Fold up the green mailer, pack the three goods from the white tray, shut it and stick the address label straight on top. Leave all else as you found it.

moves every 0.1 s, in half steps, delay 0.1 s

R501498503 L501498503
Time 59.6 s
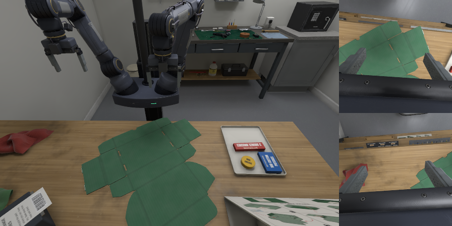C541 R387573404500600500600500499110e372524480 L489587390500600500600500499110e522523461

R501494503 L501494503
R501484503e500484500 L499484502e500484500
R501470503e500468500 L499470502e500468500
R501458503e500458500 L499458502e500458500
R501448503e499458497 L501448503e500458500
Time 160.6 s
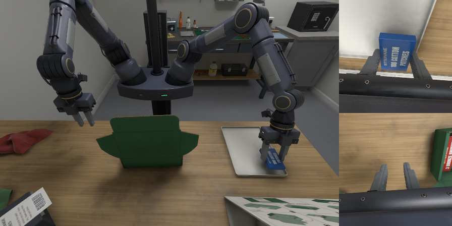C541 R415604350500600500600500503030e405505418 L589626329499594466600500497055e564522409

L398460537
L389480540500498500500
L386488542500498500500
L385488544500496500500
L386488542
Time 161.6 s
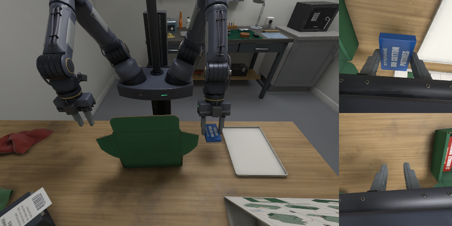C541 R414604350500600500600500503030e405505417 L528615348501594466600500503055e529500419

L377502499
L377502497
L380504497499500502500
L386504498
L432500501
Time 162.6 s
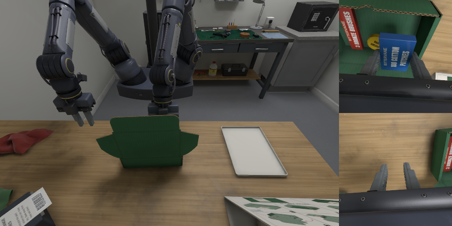C541 R414604350500600500600500503030e405505417 L489617347501594466600500504055e503503417

L503498504
hold
L504498502
hold
hold
hold
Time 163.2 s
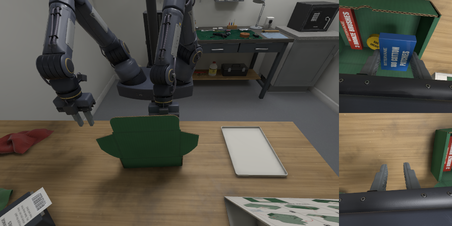C541 R414604350500600500600500503030e405505417 L490617347501594466600500503055e504503417

L502542496
L502584492
L501588494
L501568498
L501548503
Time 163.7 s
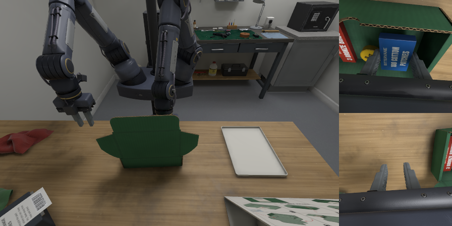C541 R414604350500600500600500503030e405505417 L490634345501594466600500503055e498513407

L501530503
L501516503
L501508503500500500511
L501504503
hold
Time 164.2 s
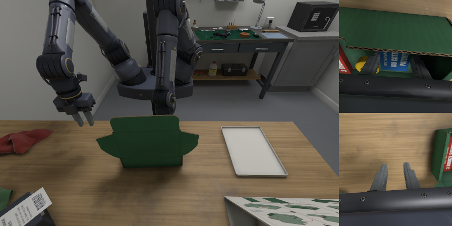C541 R414604350500600500600500503030e405505417 L490639345501594466600500504062e496516404

hold
hold
hold
R508494488493480492500 L500448504
R516488477484458483500 L501396507
R517486475479452480500 L501382512497504501500
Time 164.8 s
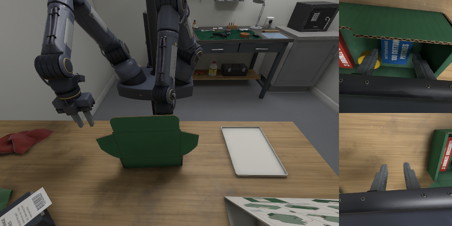C541 R416603347507600495598494519030e402505418 L490628346501594466600500503066e499509411

R517488475479452480500 L503390511496512503464
R519486472481452479500 L516408504495534506500
R519486472481452479500 L531426500490554511500
R520488474481454481500 L548444498487560511500e639488522
R518488478482458482500 L558458496487558511500e622502520
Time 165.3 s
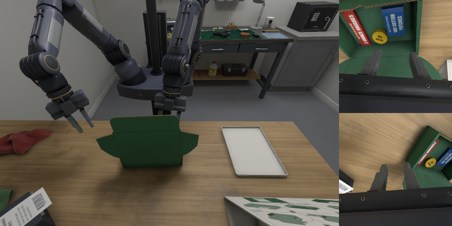C541 R421599339531594485577485562030e391509418 L496605347482591462595506468038e528498423

R515488479484460483500 L559468495488556510500e605512514
R514490478484460483500 L560468493488556510500e597518512
R515490476482458482500 L564468493487558511500
R517488475481454479500 L570468491485562512500
R518488473481452479500 L571468485485564512500
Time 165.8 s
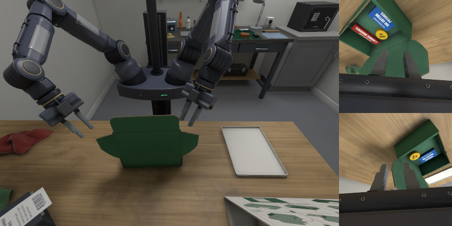C541 R425596332554583489539487591030e383518412 L515595344451582472559507419030e554503426

R518488473481452479500 L559476465486566513500
R518486473480452478500 L545486444486566513500
R516488472481454481500 L529498431486564511500
R514490478482460482500 L517502437488556510500
R507494490490476488500 L508502466493532505500
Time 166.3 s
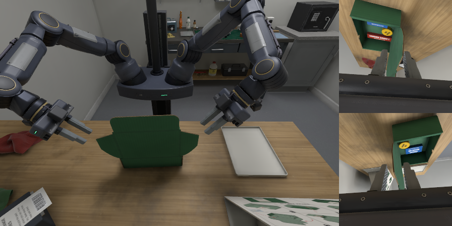C541 R430594325569572501500499600030e380534401 L524593329433574495509501400030e564523407

L502500492496512503500
hold
L501498503500498500500
R506504501 L496504500
R523522503 L475522501499498497500
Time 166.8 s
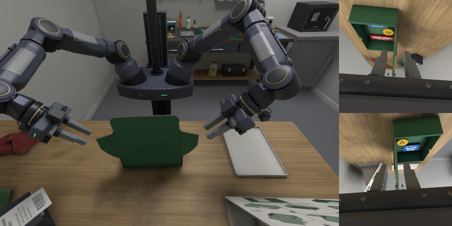C541 R431594324571571502496500600030e381536400 L523594328432573497504500400030e564525405

R538540504 L459542501500500496500
R545546505 L450548501500500496500
R542542506499500502500 L454544501500500496500
R524524506 L474526502
hold
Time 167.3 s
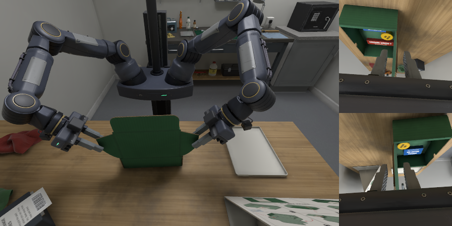C541 R440604325570571502496500600030e383538397 L513604328435576498504500400030e560527401

L499496502498498499500
R501498503498500499470 L499496502498498499470
hold
hold
R499498502
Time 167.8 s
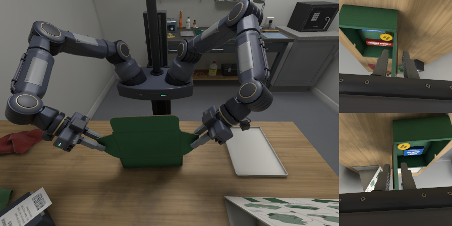C541 R440604325570571502496501600006e382538397 L513604328435576496505499400011e560527401

hold
hold
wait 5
R499496502
hold
hold
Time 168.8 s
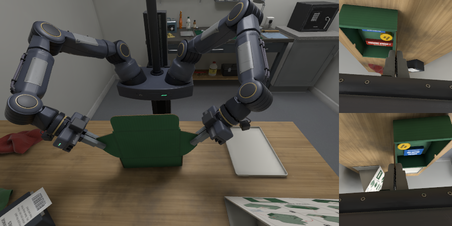C541 R440604325570571502496501600002e383538397 L513604328435576496504499400002e560527401

R500498504500502500500 L500500504500498500500
R501498512500520500500 L499500511500480500500
R502498517498538499500 L498498517500462500500
R502498521498546499500 L496498521497454501500
R503498520498548499500 L494500520497452501500
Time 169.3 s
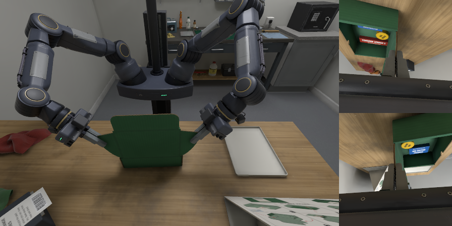C541 R440604328569571485519502598002e379530405 L513604330437575481527498404002e562520409

R506498519498548499500 L493500519499452502500
R508498520499548497500 L491498518499452502500
R509498518499546497500 L489498517499454502500
R510498516498546499500 L487500516499454502500
R512498515498546499500 L485500515499454502500
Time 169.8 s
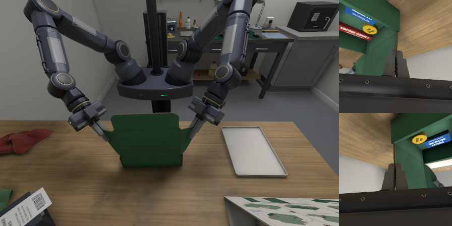C541 R442604333554569452565503576002e380517416 L510604335454574451571498430002e559510419

R513500514499546497500 L485500515499456502500
R514500512499546497500 L485500512499456502500
R517498511498546499500 L483500511497454501500
R518498509498546499500 L482500509499454502500
R518500509497546496500e579474496 L480500508498456504500e427480494
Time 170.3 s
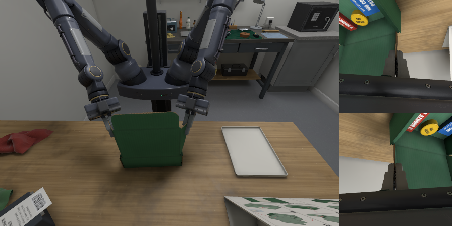C541 R446604336531568433590502544002e397507418 L507604338476573436593498463002e544502421

R517500506496544495500e569486493 L481502506496456503500e438490488
R517500506493544496500e563494487 L481502506494456503500e447498484
R519502507488544496500e555506477 L482504509487456503500
R515506510482538495500e542518466 L484508510480462503500
R507514513471524496500 L490516511470476502500
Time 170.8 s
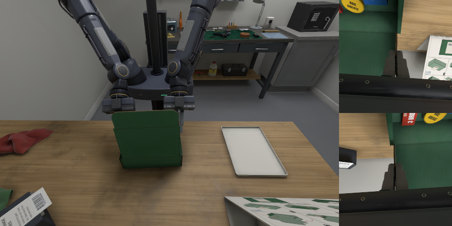C541 R450605338502560420600500503002e413506413 L502605340504566425600500505002e530502416

R502520514461510498500 L496522512460490499500
R499524515454504498500 L498526512454498498500
R498524512454502498500 L498530512452500498500
R499526511453500500500 L499532511452500498500
R500526509457500500500 L498530508456500498500
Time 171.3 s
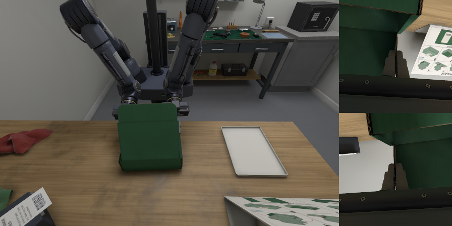C541 R450612341500523403600498499002e423526394 L502612343507529405600503508002e519520395

R501516507471500499500 L499520506471500499500
L498508504
hold
hold
hold
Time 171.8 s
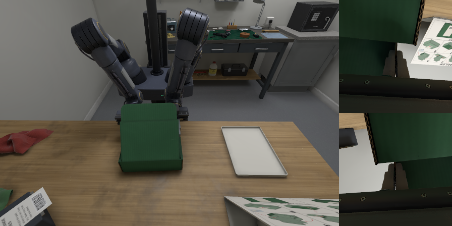C541 R450615342500511401600497500002e428535389 L502615344507517402600504508002e515529388

hold
hold
hold
hold
L497500501501500498518
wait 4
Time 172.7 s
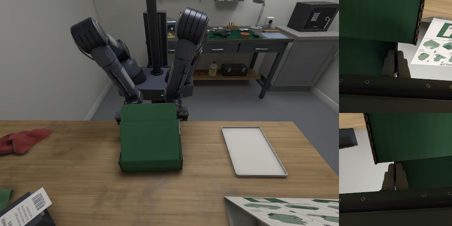C541 R450615342500511401600497500002e427534389 L501615344508518402600503508018e514529388

hold
L498494526
L495486571
L507480582507510490500
L534474551523528473500
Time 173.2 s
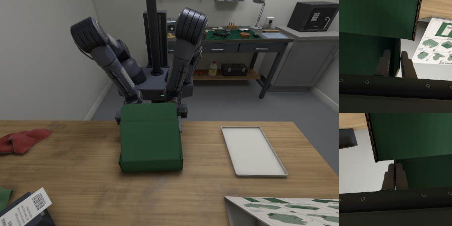C541 R450615342500511401600497500002e427534389 L501613353506519402600502507020e513527390

L550470521532538465500e576378598
L546464510534538464500e569370637
L536460505534536464500e570386660
R499498502 L524456497534534466500e575416660
L517454489533532470500e568446643
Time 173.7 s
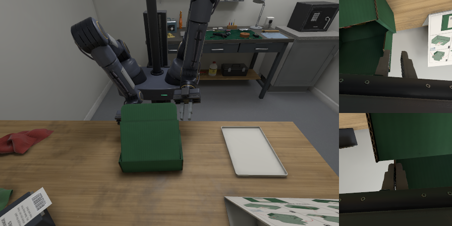C541 R450615342500511401600497500002e427534389 L512602357484551415590472466020e533497425

L511452483533532470540e552472612
L506452480534534468500
L505448478537536467500
L504444475540538467500
L500442473542542466500e508508475
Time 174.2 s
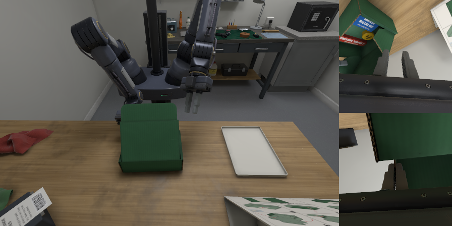C541 R450615342500511401600497500002e427534389 L514590351480577439566465434038e543494444

L480448474544544467500
L460460477543544468500
L439480482544546467500
L428500487543546468500
L412512488533538474500
